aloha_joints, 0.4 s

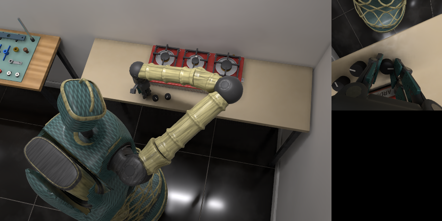R joints 112 19 73 131 -79 -69 -61, 443 88 840, 0 0 -100, 21 98 0, 31. Torso joints 505. Base. Camera -60 -636 2482, 27 31 -91, 63 -77 -8
[1.956, 0.328, 1.278, 2.280, -1.384, -1.213, -1.063, 0.28, 0.505, 0.000, 0.000, 0.000]

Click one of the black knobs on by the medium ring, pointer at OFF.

[1.970, 0.332, 1.289, 2.279, -1.363, -1.218, -1.071, 0.00, 0.505, 0.000, 0.000, 0.000]
